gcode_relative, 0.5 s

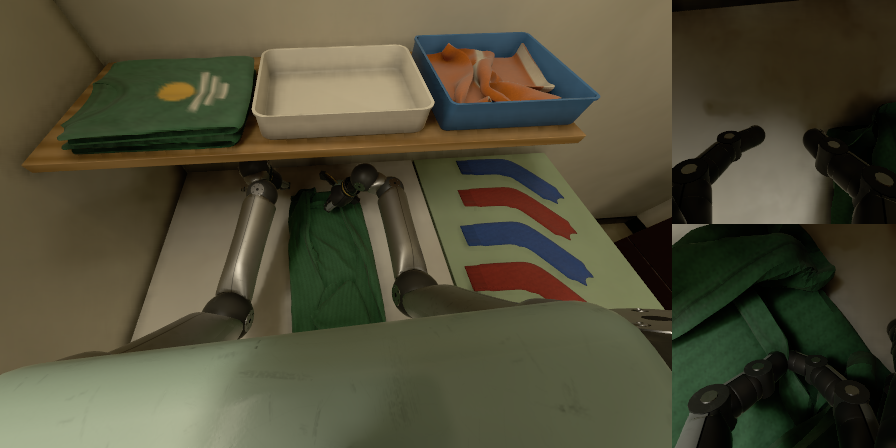R 622 -33 774, 30 43 -85, 87 -48 6, 0, tips 0 -6 144, 23 83 143, 0 7 148, -23 89 140. L 680 149 821, 47 -1 -88, -16 -98 -8, 29, tips 0 24 145, 23 -102 129, 0 -23 147, -23 -102 129. Base. Head -6 59. Camera 123 -7 1458, 51 -6 -86, -11 -99 0

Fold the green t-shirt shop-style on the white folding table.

T1 G91 G1 X7.3 Y0.5 Z14.9 A0.4 B-0.4 C-0.4 S0.0
T1 M100 (index) 0.0 -3.0 1.0
T2 G91 G1 X0.0 Y0.0 Z0.0 A0.0 B0.0 C0.0 S29.7
